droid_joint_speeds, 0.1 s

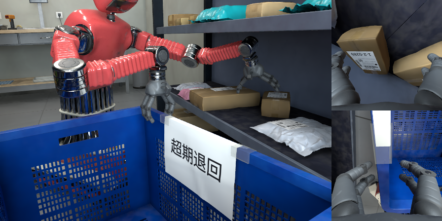R joints 98 46 -71 121 -105 99 12, 539 -184 469, 0 -1 -100, -52 -85 1, 62, tips 18 -40 146, 18 38 146, -18 38 146, -18 -38 146. L joints 102 14 -45 49 23 -101 12, 841 292 498, 17 37 -91, -98 12 -13, 126, tips 18 93 133, 18 -93 134, -18 -93 134, -18 91 135. Torso joints 11. Camera 1031 -1088 785, -44 86 -27, 90 44 -3

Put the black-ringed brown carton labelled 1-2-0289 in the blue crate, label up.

[-0.07, -0.01, -0.04, -0.02, -0.09, -0.06, -0.01, 0.48, 0.000, 0.000, 0.000, 0.000, 0.000, 0.000, 0.000, 0.000, 0.000, 0.000, 0.000, 0.000, 0.00, 0.00, 0.00, 0.00, 0.00, 0.00, 0.00, 0.00, 0.000, 0.000, 0.000, 0.000, 0.000, 0.000, 0.000, 0.000, 0.000, 0.000, 0.000, 0.000, 0.000]
